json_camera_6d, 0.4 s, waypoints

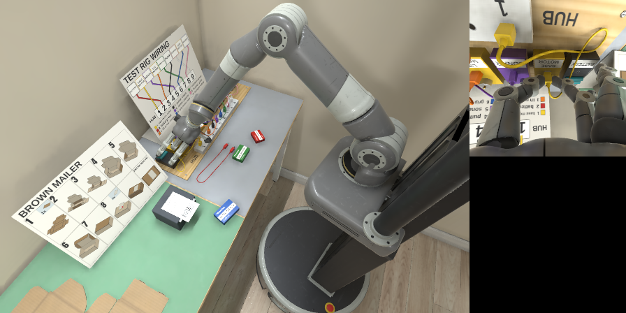R -245 -61 1166, -49 40 78, -40 69 -61, 8, tips 0 -16 175, 30 95 176, 0 15 178, -30 96 176. Base. Camera 1777, 0 -58 -82
{"arm": {"position": [-0.245, -0.061, 1.166], "rotation": [0.776, 0.606, 0.175, -0.401, 0.688, -0.605], "gripper": 0.008, "thumb": [0.000, -0.016, 0.175], "index": [0.030, 0.095, 0.176], "middle": [0.000, 0.015, 0.178], "ring": [-0.030, 0.096, 0.176]}, "base": [0.000, 0.000, 0.000]}

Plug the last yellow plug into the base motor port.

{"arm": {"position": [-0.243, -0.057, 1.172], "rotation": [0.779, 0.604, 0.170, -0.402, 0.688, -0.604], "gripper": 0.000, "thumb": [0.000, 0.006, 0.165], "index": [0.030, 0.095, 0.176], "middle": [0.000, -0.021, 0.158], "ring": [-0.030, 0.095, 0.176]}, "base": [0.000, 0.000, 0.000]}
